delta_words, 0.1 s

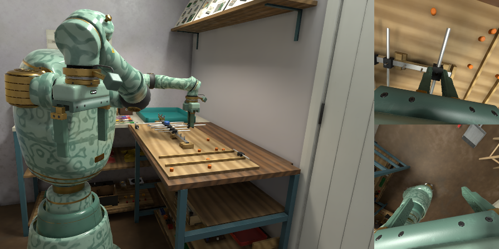R -203 169 510, 0 100 0, -30 0 -95, 110. L 37 310 1346, 1 100 0, 38 -1 -93, 21. Base. Camera 440, 1 23 97, 100 -6 0

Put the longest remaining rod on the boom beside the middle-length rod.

R right 0 L left 28 down 3 away 40 tipaway 0 close 21 B500500500
